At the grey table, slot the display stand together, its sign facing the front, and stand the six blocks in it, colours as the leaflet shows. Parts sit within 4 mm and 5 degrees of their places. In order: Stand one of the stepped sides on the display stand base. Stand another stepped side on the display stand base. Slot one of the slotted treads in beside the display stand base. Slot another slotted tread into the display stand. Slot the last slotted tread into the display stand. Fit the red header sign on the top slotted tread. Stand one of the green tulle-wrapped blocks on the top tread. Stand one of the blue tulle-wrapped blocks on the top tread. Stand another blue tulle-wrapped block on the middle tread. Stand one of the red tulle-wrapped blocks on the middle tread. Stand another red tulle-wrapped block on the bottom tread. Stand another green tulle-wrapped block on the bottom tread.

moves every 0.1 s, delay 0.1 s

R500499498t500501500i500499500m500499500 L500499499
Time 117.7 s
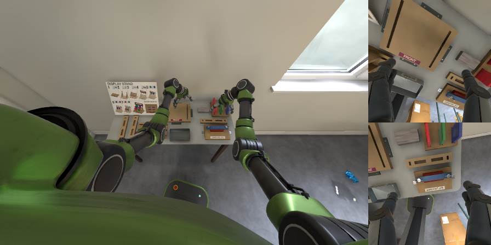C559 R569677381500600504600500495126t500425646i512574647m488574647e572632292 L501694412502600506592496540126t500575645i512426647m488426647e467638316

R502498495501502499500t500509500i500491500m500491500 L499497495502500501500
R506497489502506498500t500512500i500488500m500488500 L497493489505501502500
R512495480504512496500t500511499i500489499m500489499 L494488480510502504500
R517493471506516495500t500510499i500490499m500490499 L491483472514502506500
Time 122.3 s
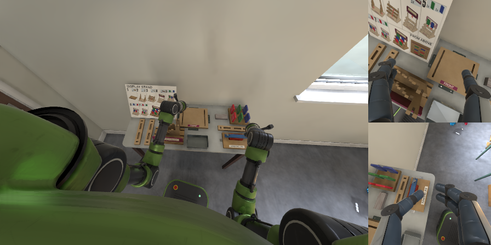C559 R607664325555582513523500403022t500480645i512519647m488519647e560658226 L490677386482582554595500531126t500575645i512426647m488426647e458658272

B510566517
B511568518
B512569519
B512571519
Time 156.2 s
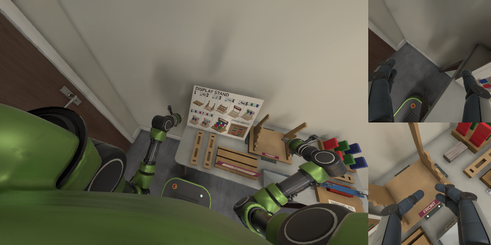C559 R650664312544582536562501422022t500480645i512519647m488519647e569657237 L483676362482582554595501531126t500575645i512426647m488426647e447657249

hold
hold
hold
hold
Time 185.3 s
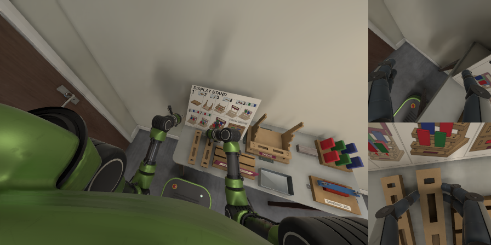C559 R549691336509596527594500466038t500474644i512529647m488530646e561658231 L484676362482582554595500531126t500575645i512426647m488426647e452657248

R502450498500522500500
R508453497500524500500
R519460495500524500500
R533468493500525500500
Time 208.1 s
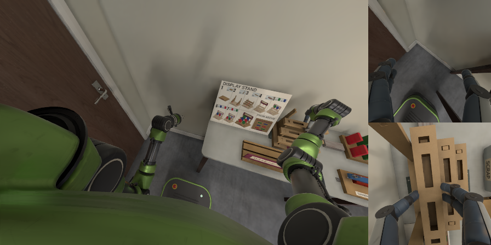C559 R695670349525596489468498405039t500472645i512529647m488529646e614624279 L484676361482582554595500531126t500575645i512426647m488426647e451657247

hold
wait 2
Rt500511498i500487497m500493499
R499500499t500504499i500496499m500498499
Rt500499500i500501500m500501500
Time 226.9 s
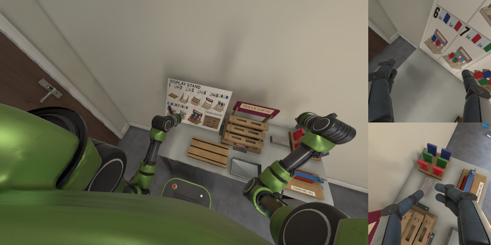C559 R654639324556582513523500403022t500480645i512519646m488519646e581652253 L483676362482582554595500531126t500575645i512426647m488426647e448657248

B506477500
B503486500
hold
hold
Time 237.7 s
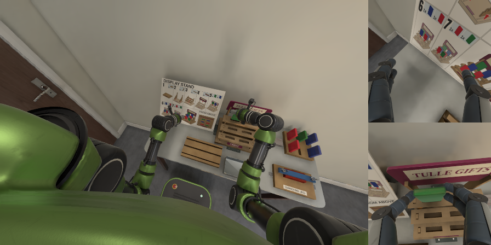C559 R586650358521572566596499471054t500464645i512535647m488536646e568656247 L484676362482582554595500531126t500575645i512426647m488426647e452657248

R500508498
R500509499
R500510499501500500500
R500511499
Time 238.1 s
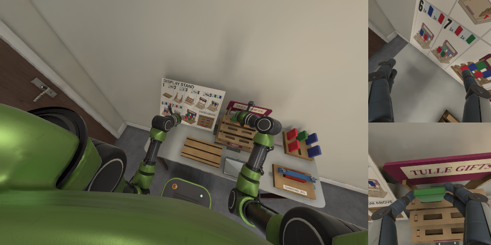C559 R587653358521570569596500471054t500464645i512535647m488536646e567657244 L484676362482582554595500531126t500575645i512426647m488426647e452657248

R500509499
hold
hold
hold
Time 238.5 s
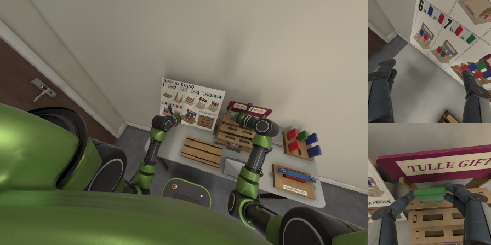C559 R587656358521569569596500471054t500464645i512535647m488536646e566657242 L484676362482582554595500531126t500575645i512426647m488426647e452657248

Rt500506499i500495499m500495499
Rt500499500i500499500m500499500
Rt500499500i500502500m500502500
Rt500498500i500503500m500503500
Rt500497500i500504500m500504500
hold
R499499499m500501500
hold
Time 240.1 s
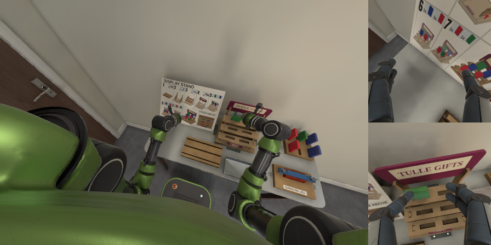C559 R595647349530569566591500459063t500459645i512540647m488540646e566657241 L484676362482582554595500531126t500575645i512426647m488426647e452657248

R557493465500525499500
R557493465501525499500
R557493465501525499500
R558493464500525499500
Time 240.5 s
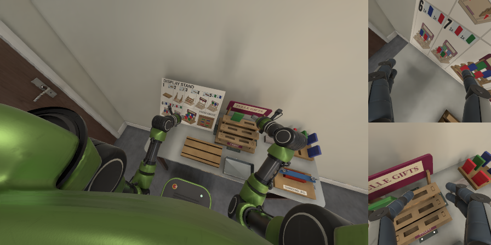C559 R615645338547569555577500436063t500459645i512540647m488540646e566658237 L484676362482582554595500531126t500575645i512426647m488426647e452657248

R559494465500526499500
R560497468500526499500
R561503472500525499500
R562509477500525499500
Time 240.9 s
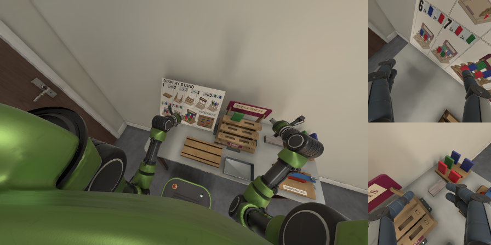C559 R635643327561569540555500416063t500459645i512540647m488540646e567658237 L484676362482582554595500531126t500575645i512426647m488426647e452657248

R563515481500525498500
R564520486500525498500
R564525489500524499500
R564526491500524499500
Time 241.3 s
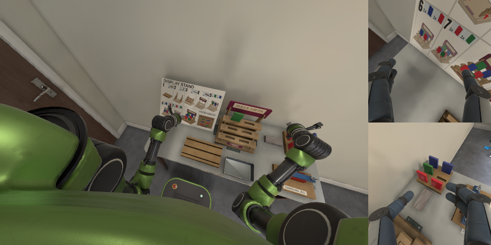C559 R656649321570568521529500404063t500459645i512540647m488540646e571657239 L484676362482582554595500531126t500575645i512426647m488426647e452657248

R564528492500524499500
R564528492500524499500
R564528493500524498500
R564527493501523498500
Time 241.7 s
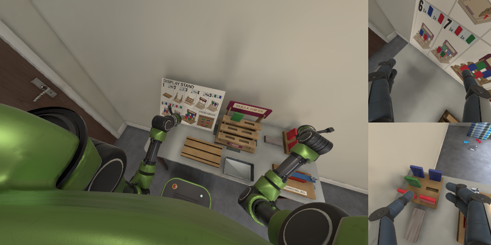C559 R678658318573568501502499400063t500459645i512540647m488540646e578655245 L484676362482582554595500531126t500575645i512426647m488426647e451657248

R561526493501522498500
R556526493501520499500
R544523495500516499500
R528520497500510499500
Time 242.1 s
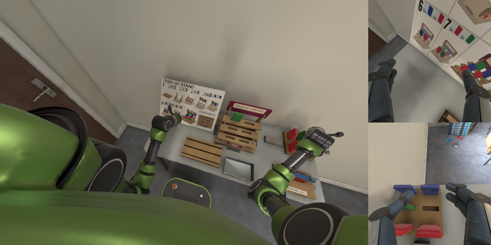C559 R698667315572567483477500403063t500459645i512540647m488540646e589651252 L484676362482582554595500531126t500575645i512426647m488426647e451657248

R514514498
R505509499
hold
R500501500500500500500
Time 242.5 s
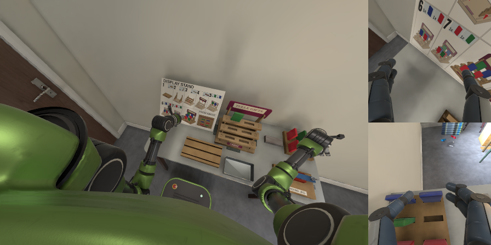C559 R704672314571567478471500404063t500459645i512540647m488540646e593649255 L484676361482582554595500531126t500575645i512426647m488426647e451657248

hold
hold
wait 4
R498498499
hold
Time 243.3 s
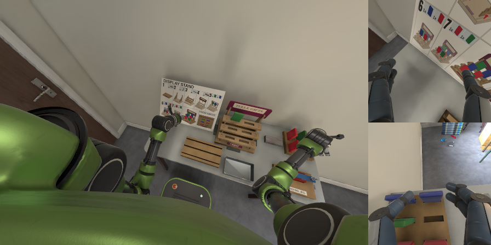C559 R704672314571567478471500404063t500459645i512540647m488540646e593649255 L484676362482582554595500531126t500575645i512426647m488426647e451657248

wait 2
R500507499
R501515499
R503522499
R503523499
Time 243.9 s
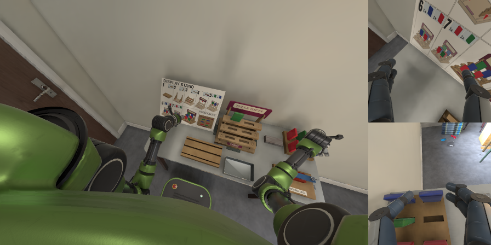C559 R704674314571567478471500404063t500459645i512540647m488540646e593649255 L484676362482582554595500531126t500575645i512426647m488426647e451657248

R503520498
R502515498
hold
R499503499
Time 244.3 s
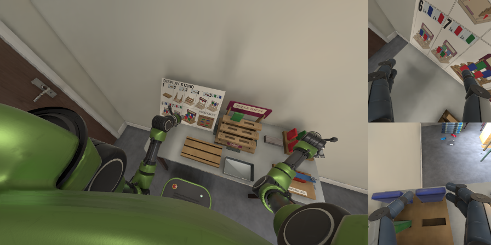C559 R705682314571567478471500404063t500459645i512540647m488540646e593649255 L484676362482582554595500531126t500575645i512426647m488426647e451657248

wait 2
R499499500
hold
Rt500505500i500495500m500495500
hold
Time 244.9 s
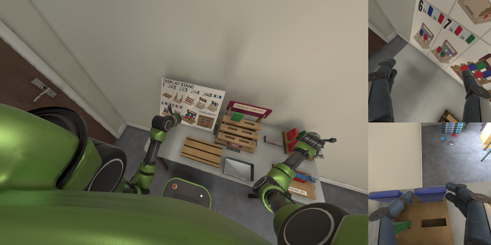C559 R705683314571567478471500404063t500459645i512540647m488540646e593649255 L484676362482582554595500531126t500575645i512426647m488426647e451657248

Rt500505500i500495500m500495500
Rt500501500i500499500m500499500
Rt500504500i500497500m500497500
Rt500509499i500494499m500494499
Rt500512498i500491499m500491499
hold
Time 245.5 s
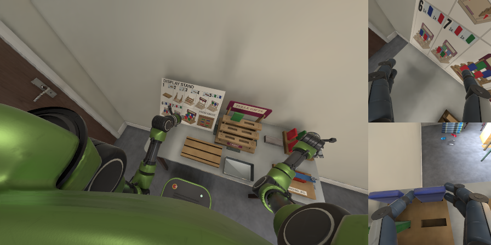C559 R705683314571567478471500404055t500464645i512536647m488536646e593649255 L484676362482582554595500531126t500575645i512426647m488426647e451657248

R499493499t500511498i500489499m500490499
R499483499
R493472501500497500500i500490498
R483465505500493500500
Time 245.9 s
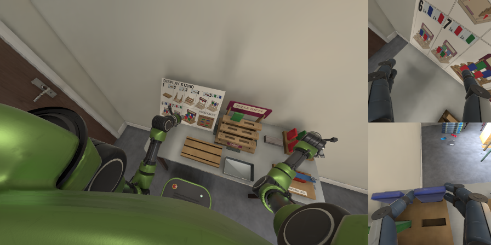C559 R705680314571567478471500404054t500465645i512536647m488536647e593649255 L484676362482582554595500531126t500575645i512426647m488426647e451657248

R469462510500487501500
R459458513499482501500
R452455516499479501500
R449454516499477501500
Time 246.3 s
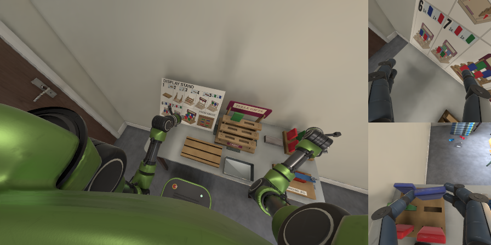C559 R696668318573567489485499401053t500465645i512536647m488534647e589651252 L484676361482582554595500531126t500575645i512426647m488426647e451657248

R448453517499476501500
R449453517499476502500
R449453517499476502500
R449453518499477502500
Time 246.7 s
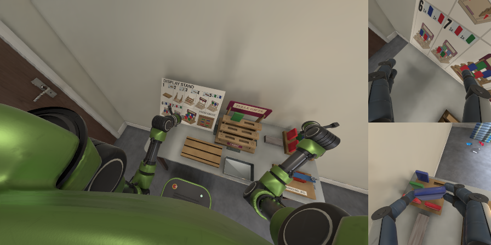C559 R679652324573568508512498401053t500465645i512536647m488534647e584653250 L484676362482582554595500531126t500575645i512426647m488426647e451657248

R448456518499476502500
R448460518499476501500
R448469518499476501500
R448479518499476502500
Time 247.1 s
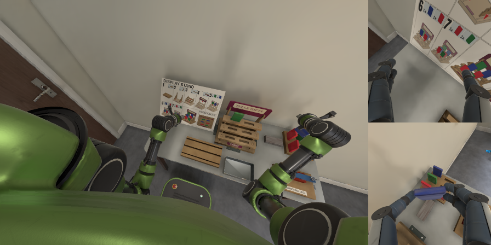C559 R662638330567569526539497408053t500465645i512536647m488534647e584653251 L484676362482582554595500531126t500575645i512426647m488426647e451657248

R448491518499475502500
R447501519499475502500
R447508519499475502500
R447512519499475502500
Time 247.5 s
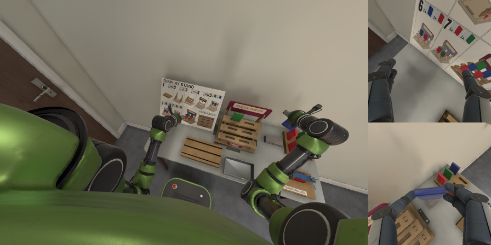C559 R644636337556571543563497422053t500465645i512536647m488534647e582653251 L484676362482582554595500531126t500575645i512426647m488426647e451657248

R448514518499475502500
R448514518499475502500
R449514518499476502500
R449514519499476502500
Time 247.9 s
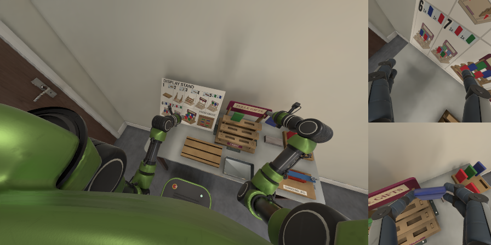C559 R627640343541572556582497443053t500465645i512536647m488534647e578654250 L484676362482582554595500531126t500575645i512426647m488426647e451657248

R453514518500477502500
R459514516500480502500
R469514512500485501500
R481516508500491501500
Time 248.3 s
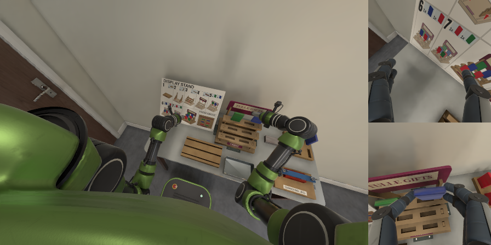C559 R611645349525573563594499465053t500465645i512536647m488534647e575655249 L484676362482582554595500531126t500575645i512426647m488426647e451657248

R491514504
R496509502500498500500
R499503500500499500500
hold
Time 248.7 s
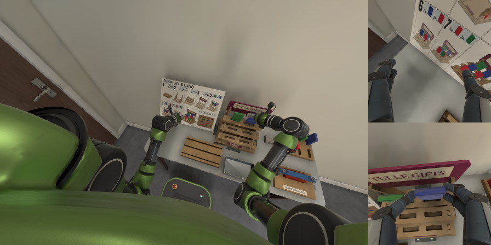C559 R608650351521573565596499471053t500465645i512536647m488534647e574655249 L484676362482582554595500531126t500575645i512426647m488426647e451657248

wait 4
R500500498
hold
hold
hold
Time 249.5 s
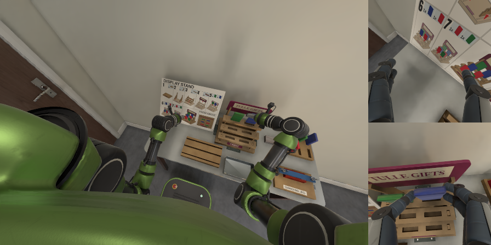C559 R608650351521573565596499471053t500465645i512536647m488534647e574655249 L484676362482582554595500531126t500575645i512426647m488426647e451657248

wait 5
R499502499500501500500
R499505499499502500500
R499507499
R500507499
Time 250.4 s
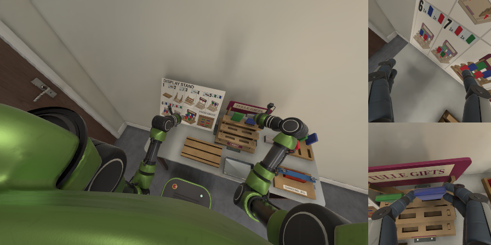C559 R608651351521574564595499470053t500465645i512536647m488534647e574655248 L484676362482582554595500531126t500575645i512426647m488426647e451657248

R500507499
R500508499
R500509499
R499509499
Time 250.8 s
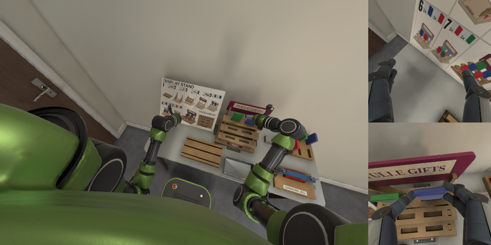C559 R608654351522574564595499469053t500465645i512536647m488534647e573656247 L484676362482582554595500531126t500575645i512426647m488426647e451657248

R499506499
R499503499
hold
hold
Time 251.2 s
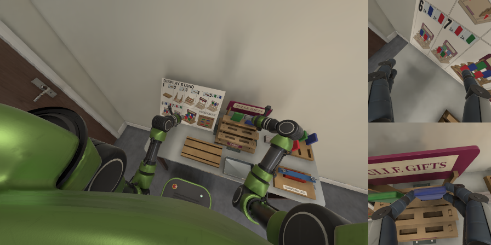C559 R608656351522574564595499469053t500465645i512536647m488534647e572656246 L484676362482582554595500531126t500575645i512426647m488426647e452657248

Rt500505499i500495499m500496499
Rt500499500i500499500m500499500
Rt500498500i500501500m500501500
Rt500497500i500503500m500503500
Rt500497500i500504500m500504500
Rt500497500m500504500
hold
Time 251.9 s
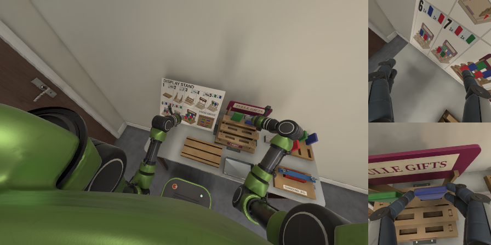C559 R608656351522574564595499469060t500461645i512540647m488538647e572656246 L484676362482582554595500531126t500575645i512426647m488426647e451657248

Ri500499500
R499493497t500499500i500499500
R498483493
R502476489500502500500
R508473486500506500500
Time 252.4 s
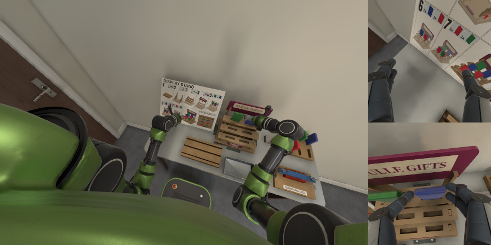C559 R608654350522574564595499469063t500459645i512540647m488540646e572656246 L484676362482582554595500531126t500575645i512426647m488426647e451657248

R519476484501511500500
R530480483501516499500
R540484482501520499500
R546484481501522498500
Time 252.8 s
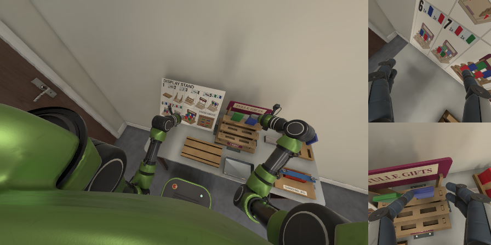C559 R613647346528574561591499460063t500459645i512540647m488540646e574656247 L484676362482582554595500531126t500575645i512426647m488426647e452657248

R549485480501523498500
R549484480501524498500
R549485480501525498500
R549485480501525498500
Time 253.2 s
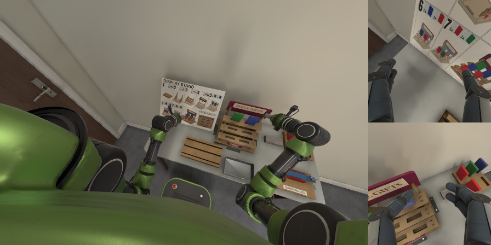C559 R629642340544573553578498438063t500459645i512540647m488540646e576655247 L484676362482582554595500531126t500575645i512426647m488426647e451657248

R549487481501524498500
R550490483501524498500
R552497486501524498500
R553505491501524498500
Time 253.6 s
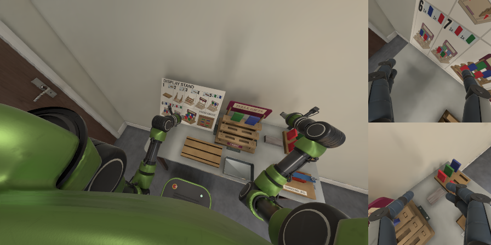C559 R646637333558571539558498418063t500459645i512540647m488540646e580654249 L484676362482582554595500531126t500575645i512426647m488426647e451657248

R554515495501524498500
R555524500501524498500
R556530503501524498500
R557534505501524498500
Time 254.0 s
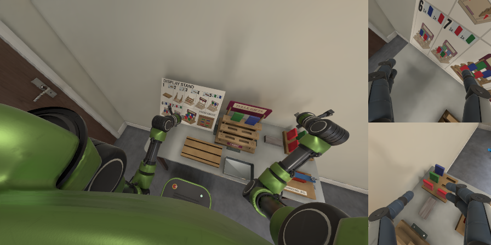C559 R665641331568570522533498406063t500459645i512540647m488540646e584652252 L484676362482582554595500531126t500575645i512426647m488426647e451657248

R558536506501524497500
R558537506501524497500
R557537506501524497500
R557536507501523498500
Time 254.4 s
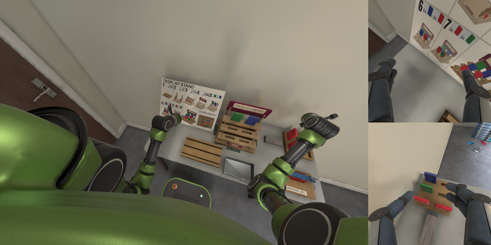C559 R685653333572569503506498400063t500459645i512540647m488540646e590649257 L484676362482582554595500531126t500575645i512426647m488426647e451657248

R555536507501522498500
R550534506501520498500
R539530504501516498500
R524523502
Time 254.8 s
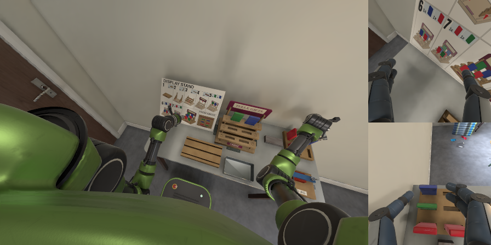C559 R703665335572568484479499402063t500459645i512540647m488540646e599642266 L484676361482582554595500531126t500575645i512426647m488426647e451657248

R512516501501504499500
R504509500
R501504500500501500500
hold
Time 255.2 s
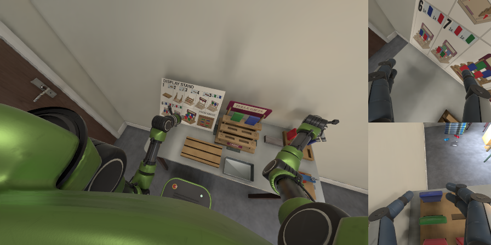C559 R710672335571567479471500404063t500459645i512540647m488540646e603637270 L484676361482582554595500531126t500575645i512426647m488426647e451657247

R499500500
hold
hold
hold
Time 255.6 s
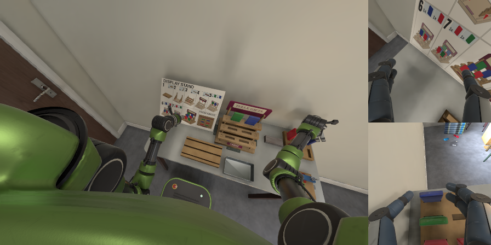C559 R710673335571567478470500405063t500459645i512540647m488540646e604637270 L484676361482582554595500531126t500575645i512426647m488426647e451657247

hold
hold
R498498499
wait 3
R500506499
R501514499
R503521498
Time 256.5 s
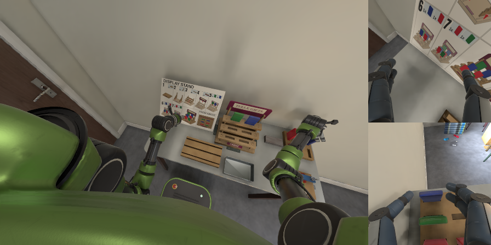C559 R710673335571567478470500405063t500459645i512540647m488540646e604637270 L484676361482582554595500531126t500575645i512426647m488426647e451657248

R503522498
R503520498
R501515498
R500509499
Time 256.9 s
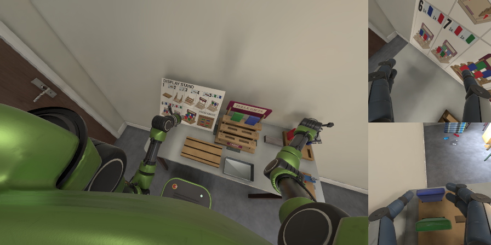C559 R711680335571567478470500405063t500459645i512540647m488540646e604636270 L484676361482582554595500531126t500575645i512426647m488426647e451657248

hold
hold
hold
hold
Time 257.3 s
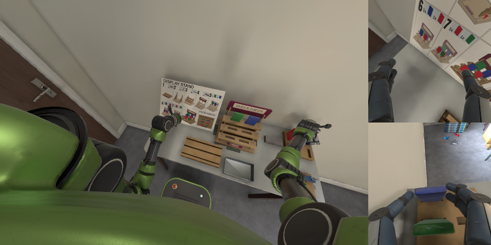C559 R712683335571567478470500405063t500459645i512540647m488540646e605636271 L484676361482582554595500531126t500575645i512426647m488426647e451657248

Rt500505500i500495500m500495500
hold
Rt500505500i500495500m500495500
Rt500500501i500499500m500495500
Rt500503500i500498500m500498500
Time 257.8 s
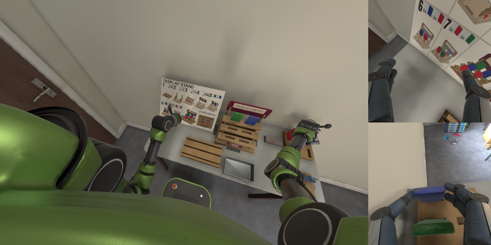C559 R712683335571567478470500405056t500463645i512537647m488536647e605636271 L484676361482582554595500531126t500575645i512426647m488426647e451657248

Rt500508499i500495499m500496499
Rt500512498i500491499m500493499
Rm500492499
R499492499t500511498i500490499m500491499
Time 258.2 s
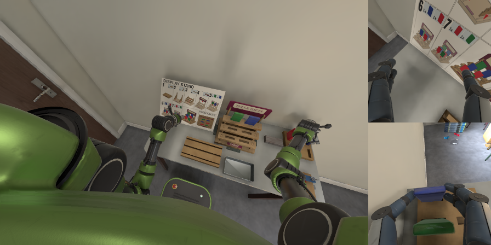C559 R712683335571567478470500405054t500464645i512536647m488535646e605636271 L484676361482582554595500531126t500575645i512426647m488426647e451657248

R499482499t500511498
R500467499
R500453499
R496443499500499499500
